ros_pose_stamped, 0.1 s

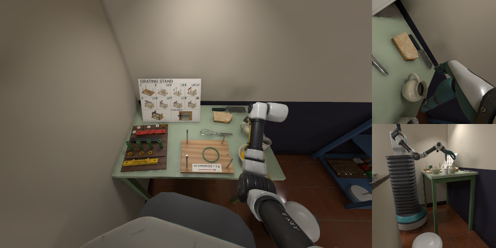R 650 -243 1024, 23 -28 -93, 92 38 12, 96, tips 15 -12 123, 21 106 124, 4 106 125, -13 107 122, -28 104 102. Base. Head 14 49. Camera 69 16 1548, 64 16 -75, 25 -97 0
pose: {position: {x: 0.6497, y: -0.2431, z: 1.0245}, orientation: {x: 0.554, y: 0.812, z: -0.050, w: 0.178}}
gripper: {position: 0.0960}
thumb: {thumb_x: 0.0150, thumb_y: -0.0121, thumb_z: 0.1231}
index: {index_x: 0.0211, index_y: 0.1057, index_z: 0.1242}
middle: {middle_x: 0.0040, middle_y: 0.1063, middle_z: 0.1253}
ring: {ring_x: -0.0125, ring_y: 0.1067, ring_z: 0.1216}
little: {little_x: -0.0281, little_y: 0.1044, little_z: 0.1022}
base: {forward: 0.0000, left: 0.0000, turn_left: 0.000}
head: {pan: 0.250, tilt: 0.851}

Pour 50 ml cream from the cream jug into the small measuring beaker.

pose: {position: {x: 0.6616, y: -0.2436, z: 0.9886}, orientation: {x: 0.550, y: 0.821, z: -0.080, w: 0.128}}
thumb: {thumb_x: 0.0149, thumb_y: -0.0120, thumb_z: 0.1231}
index: {index_x: 0.0211, index_y: 0.1056, index_z: 0.1242}
base: {forward: 0.0001, left: -0.0001, turn_left: 0.000}
